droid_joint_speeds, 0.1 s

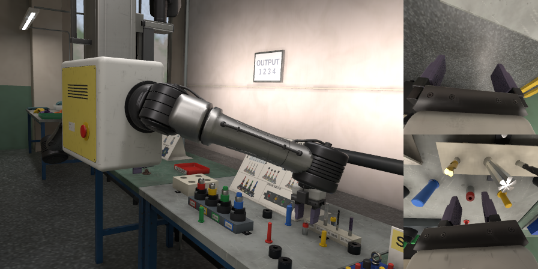R joints 64 48 -80 90 73 -81 37, 547 -300 61, 0 0 -100, 9 -100 0, 42. L joints -20 53 12 144 60 -110 38, 257 368 118, 0 0 -100, 0 -100 0, 94. Torso joints 351. Base. Camera -395 -918 458, 62 78 -13, 78 -62 4

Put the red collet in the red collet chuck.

[-0.09, -0.03, -0.01, -0.08, -0.06, 0.09, -0.04, 0.55, 0.01, 0.00, -0.02, 0.00, 0.00, 0.00, 0.01, 0.00, 0.000, 0.000, 0.000, 0.00]
